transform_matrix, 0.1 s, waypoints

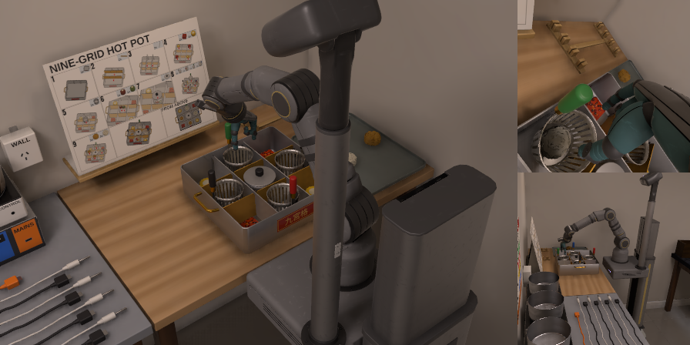R 517 -52 119, -3 8 -100, 21 -97 -9, 39, tips 12 4 104, 13 75 105, 5 36 56. Base. Camera -646 690 1109, 65 -44 -62, -58 -81 -3
matrix: 0.978 0.209 -0.028 0.517 0.210 -0.974 0.083 -0.052 -0.010 -0.087 -0.996 0.119; gripper: 0.039; thumb: 0.012 0.004 0.104; index: 0.013 0.075 0.105; middle: 0.005 0.036 0.056
base: 0.000 0.000 0.000

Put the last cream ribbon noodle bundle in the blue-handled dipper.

matrix: 0.956 0.288 -0.052 0.514 0.291 -0.955 0.059 -0.095 -0.032 -0.071 -0.997 0.121; gripper: 0.042; thumb: 0.012 0.002 0.104; index: 0.013 0.077 0.105; middle: 0.005 0.036 0.060
